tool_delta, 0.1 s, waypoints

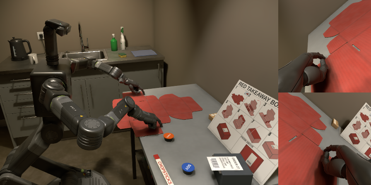R 44 680 1040, 14 99 3, 97 -14 20, 0, tips 32 78 94, 29 109 121, 5 40 64, -10 38 59, -22 37 54. L -49 680 1508, 14 99 3, -97 14 -21, 0, tips 33 -78 94, 29 -109 121, 5 -40 64, -9 -37 59, -22 -38 54. Base. Camera 1530, -1 40 92, 100 3 0

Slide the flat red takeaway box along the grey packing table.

R501497489501500500500t500500500i500496501m500499500r499500500l500500500 L499503489499500500500i500504501m500501501r500500500l500500501 B500500500
